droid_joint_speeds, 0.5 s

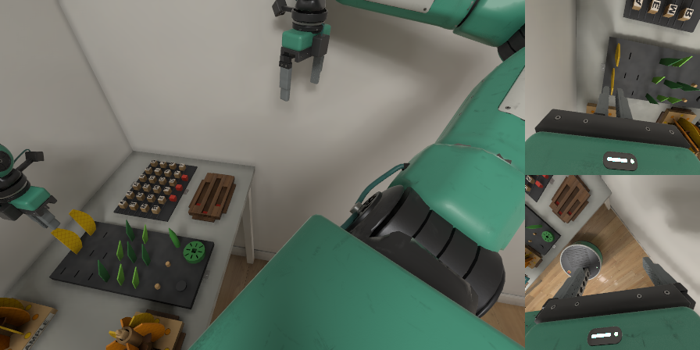R joints 15 111 -1 110 114 -96 19, 410 -527 403, 0 0 -100, 0 -100 0, 110. L joints 81 13 -84 62 81 -90 -10, 722 54 150, -1 0 -100, -85 -53 0, 13. Torso joints 688. Base. Camera 110 -62 655, 47 -52 -71, -74 -67 0

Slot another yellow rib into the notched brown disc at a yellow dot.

[0.00, 0.00, 0.00, 0.00, 0.00, 0.00, 0.00, 0.00, -0.05, -0.01, -0.01, -0.03, -0.04, 0.05, -0.02, 0.88, 0.000, 0.000, 0.000, 0.000]
